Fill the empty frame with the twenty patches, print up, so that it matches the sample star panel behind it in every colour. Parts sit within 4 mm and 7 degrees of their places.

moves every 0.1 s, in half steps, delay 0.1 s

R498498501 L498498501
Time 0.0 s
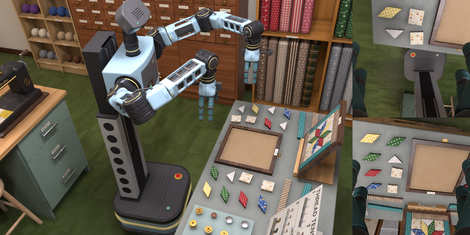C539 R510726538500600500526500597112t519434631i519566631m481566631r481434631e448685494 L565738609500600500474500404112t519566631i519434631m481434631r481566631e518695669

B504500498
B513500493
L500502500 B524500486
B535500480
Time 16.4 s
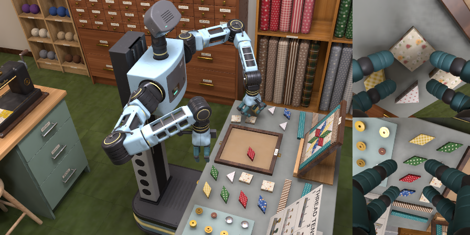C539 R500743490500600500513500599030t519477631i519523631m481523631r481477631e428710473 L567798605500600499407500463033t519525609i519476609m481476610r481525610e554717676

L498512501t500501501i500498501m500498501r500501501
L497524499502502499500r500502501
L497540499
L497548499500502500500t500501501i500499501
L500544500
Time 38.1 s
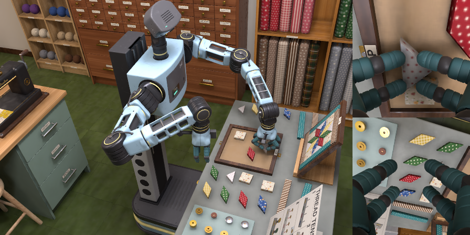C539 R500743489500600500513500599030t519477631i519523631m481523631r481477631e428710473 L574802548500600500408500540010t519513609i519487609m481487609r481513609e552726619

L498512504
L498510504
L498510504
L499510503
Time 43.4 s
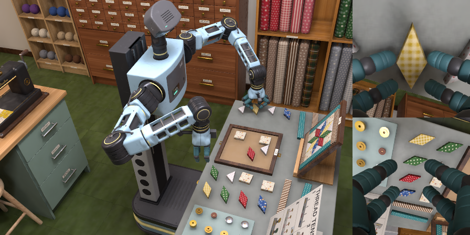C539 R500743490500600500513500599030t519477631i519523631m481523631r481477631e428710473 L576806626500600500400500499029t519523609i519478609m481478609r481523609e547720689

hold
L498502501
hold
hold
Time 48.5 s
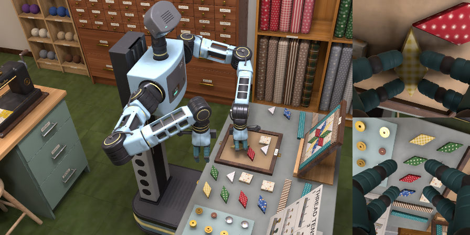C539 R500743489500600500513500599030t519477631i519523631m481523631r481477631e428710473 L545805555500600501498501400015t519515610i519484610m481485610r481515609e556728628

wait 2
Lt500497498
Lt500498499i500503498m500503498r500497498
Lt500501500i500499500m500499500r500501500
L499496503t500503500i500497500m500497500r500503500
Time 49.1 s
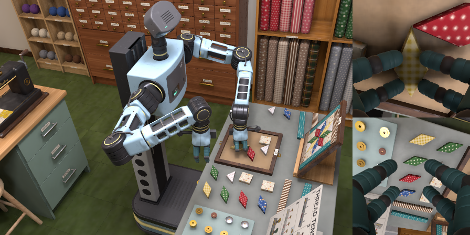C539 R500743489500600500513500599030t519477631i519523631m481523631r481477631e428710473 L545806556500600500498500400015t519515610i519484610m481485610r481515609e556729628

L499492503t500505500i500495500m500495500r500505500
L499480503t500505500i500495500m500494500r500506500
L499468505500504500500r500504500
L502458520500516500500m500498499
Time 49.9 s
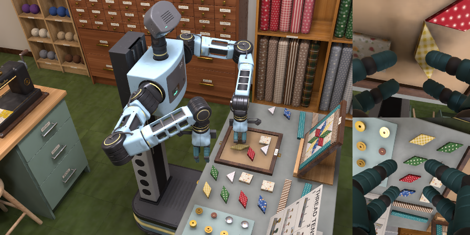C539 R500743489500600500513500599030t519477631i519523631m481523631r481477631e428710473 L547797563501600500478500403026t519521609i519479609m481479609r481521610e558724635

L522494629501594502500
L520498630501596502500e494476622
L521500632501598502500e485476621
L520500630503598501500
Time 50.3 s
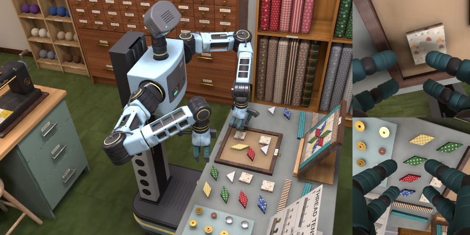C539 R500743490500600500513500599030t519477631i519523631m481523631r481477631e428710473 L551796584501600499431500428026t519521609i519479609m481479609r481521610e560720655

L523500631503598501500
L521500632503598501500
L521502632501596502500
L521504628501594502500
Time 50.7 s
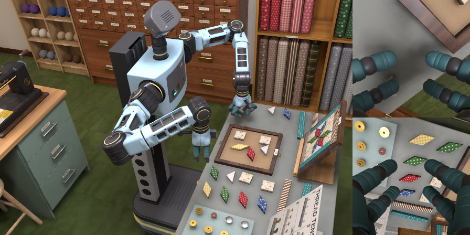C539 R500743490500600500513500599030t519477631i519523631m481523631r481477631e428710473 L555796605500600499403500476026t519521609i519479609m481479609r481521610e555717675

L519506620503590501500
L514512597503572501500
L512514570502552499500
L506512541502530499500
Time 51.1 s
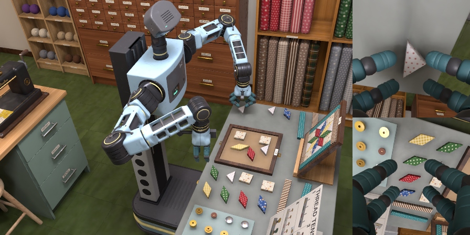C539 R500743490500600500513500599030t519477631i519523631m481523631r481477631e428710473 L558797623500600499403500523026t519521609i519479609m481479609r481521610e544717693

hold
hold
hold
hold
L498512501
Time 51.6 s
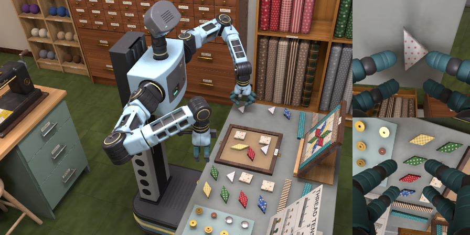C539 R500743490500600500513500599030t519477631i519523631m481523631r481477631e428710473 L559798627500600500405500532026t519521609i519479609m481479609r481521610e541717696

L500526500
L500542500
L498548501e514508485
L498544501e512508486
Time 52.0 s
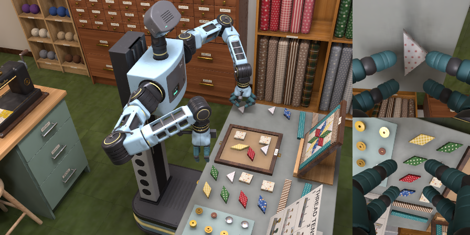C539 R500743490500600500513500599030t519477631i519523631m481523631r481477631e428710473 L559802627500600500405500532026t519521609i519479609m481479609r481521610e542718695

L498532501e510504489
L498518501
L498508501
R498498501
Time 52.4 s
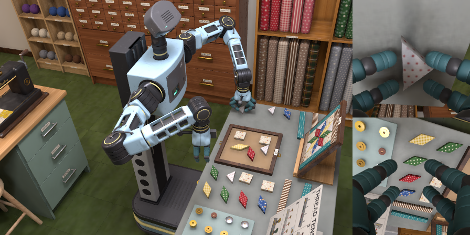C539 R500743490500600500513500599030t519477631i519523631m481523631r481477631e428710473 L559808627500600500405500532026t519521609i519479609m481479609r481521610e543719693

hold
hold
Lt500495500i500505500m500505500r500494499
hold
Lt500495500m500505500
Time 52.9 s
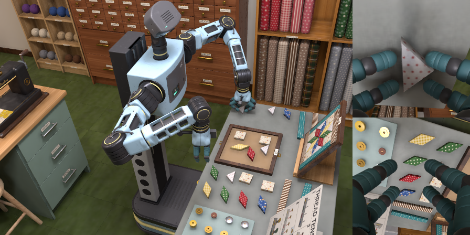C539 R500743490500600500513500599030t519477631i519523631m481523631r481477631e428710473 L559808627500600500405500532025t519520609i519479609m481479609r481521610e543719693

Lt500495500i500505500m500505500r500495500
Lt500495500i500505500m500505500r500495500
Lt500495500i500505500m500505500r500495500
Lt500499500i500502500m500502500r500495500
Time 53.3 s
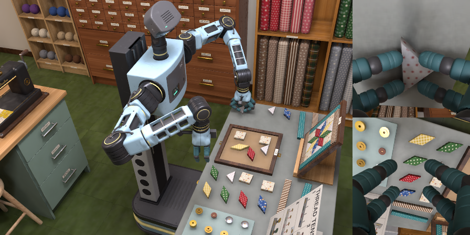C539 R500743490500600500513500599030t519477631i519523631m481523631r481477631e428710473 L559808627500600500405500532012t519514609i519485609m481486609r481514609e543719693

Lt500499499i500501499m500501499r500499499
Lt500497497i500504497m500504497r500496496
Lt500496497i500506496m500506496r500494495
L499498503i500504497m500504497r500495496
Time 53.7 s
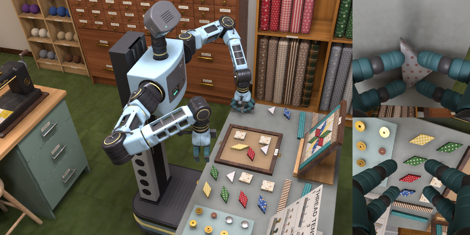C539 R500743490500600500513500599030t519477631i519523631m481523631r481477631e428710473 L559808627500600500405500532010t519513609i519486609m481487609r481513609e543719693

L498484501t500497498i500504498m500504498
L499468498500498500500
L501450486500488500500
L503440470500476500500
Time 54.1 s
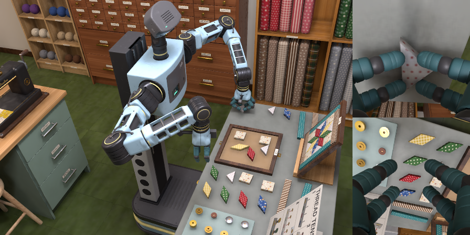C539 R500743490500600500513500599030t519477631i519523631m481523631r481477631e428710473 L559805626500600500405500531010t519513609i519486609m481487609r481513609e543719694

L505444443500456500500
L506458421501436502500i500505497m500505497r500495496
L508474402501420502500t500496498i500506497m500506497r500494496
L510486389500412500500t500496497m500506496r500494495e561494400
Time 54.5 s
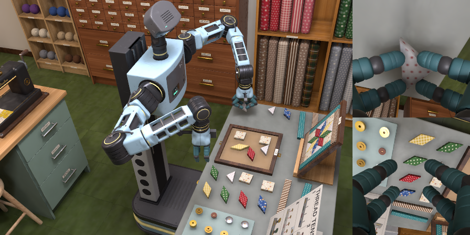C539 R500743490500600500513500599030t519477631i519523631m481523631r481477631e428710473 L560797617500600500400500505010t519513609i519486609m481487609r481513609e547717689

L509494383499408498500
L510498382499406498500i500506496
L508500381497404499500
L510500382497404499500
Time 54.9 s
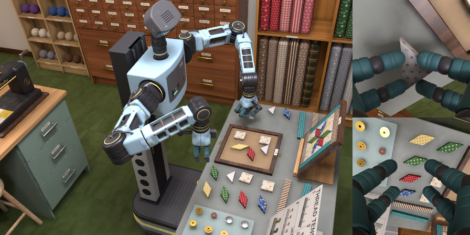C539 R500743490500600500513500599030t519477631i519523631m481523631r481477631e428710473 L562796597500600501411500454010t519513609i519486609m481487609r481513609e556716672

L510504384497408499500
L510510393499414498500
L506518417499432498500
L503522442498452497500
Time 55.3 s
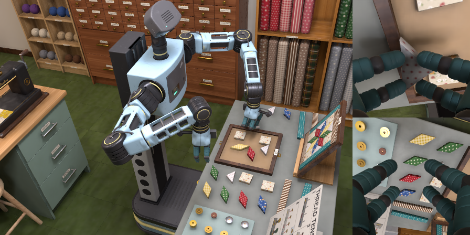C539 R500743489500600500513500599030t519477631i519523631m481523631r481477631e428710473 L563797578499600501446500416010t519513609i519486609m481487609r481513609e560719653

L501518471498474497500
hold
L502502499t500497498i500505497m500505497r500495497
Li500504497m500504497r500496497
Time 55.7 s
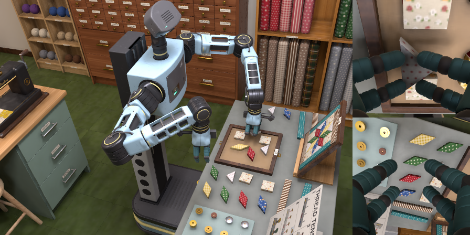C539 R500743489500600500513500599030t519477631i519523631m481523631r481477631e428710473 L564800573500600500461500408010t519513609i519486609m481487609r481513609e560722646

hold
hold
L499502503
L499504503
L498508501
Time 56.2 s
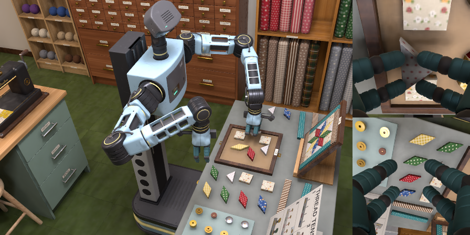C539 R500743489500600500513500599030t519477631i519523631m481523631r481477631e428710473 L564800573500600500461500408010t519513609i519486609m481487609r481513609e560722646

L498512501
L498514501
L498514501
L498512501
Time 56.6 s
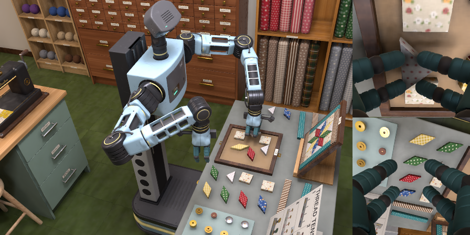C539 R500743489500600500513500599030t519477631i519523631m481523631r481477631e428710473 L564802573500600500461500408010t519513609i519486609m481487609r481513609e559723645

L498510501
L499510503
L499510503
L499510503
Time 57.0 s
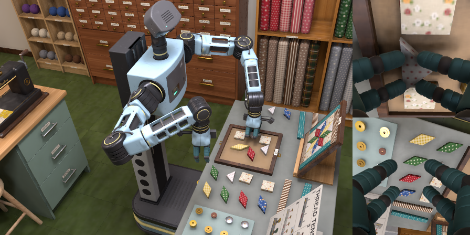C539 R500743489500600500513500599030t519477631i519523631m481523631r481477631e428710473 L564804572500600500461500408010t519513609i519486609m481487609r481513609e559724645

L497512502
L497512502
hold
L499504503
